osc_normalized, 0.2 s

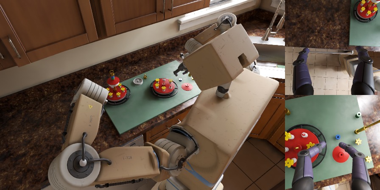R 415 -359 109, 41 -24 -88, -50 -86 0, 35, tips 0 -27 146, 0 25 147. L 407 350 294, 46 -8 -88, -17 -98 0, 126, tips 0 75 146, 0 -74 147. Base. Camera -127 521 917, 52 -49 -70, -72 -70 -4

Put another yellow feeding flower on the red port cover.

[-0.119, -0.275, -0.057, 0.009, -0.004, -0.064, 0.44, 0.000, 0.000, 0.000, 0.000, 0.000, 0.000, 0.000, 0.000, 0.000, 0.000, 0.000, 0.000, -1.00, 0.000, 0.000, 0.000, 0.000, 0.000, 0.000, 0.000, 0.000, 0.000]
